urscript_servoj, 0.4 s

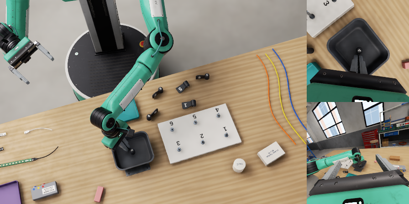R joints 23 18 5 137 -126 71 0, 550 -187 329, 77 63 -7, 62 -77 -10, 110. L joints 73 4 -73 50 -134 91 92, 788 72 41, 23 27 -93, 76 -65 0, 3. Torso joints 645. Camera 1344 182 1599, -43 1 -90, 14 99 -5
servoj([0.3945, 0.3142, 0.0826, 2.3867, -2.1995, 1.2442, -0.0045]) # right
rq_move(0) # right
servoj([1.2708, 0.0652, -1.2739, 0.8707, -2.3451, 1.5955, 1.6140]) # left
rq_move(248) # left
set_torso([0.645])

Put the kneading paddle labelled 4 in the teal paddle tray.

servoj([0.3945, 0.3141, 0.0828, 2.3876, -2.1997, 1.2445, -0.0041]) # right
servoj([1.3064, 0.0881, -1.2619, 0.9301, -2.3211, 1.6429, 1.5906]) # left
rq_move(255) # left
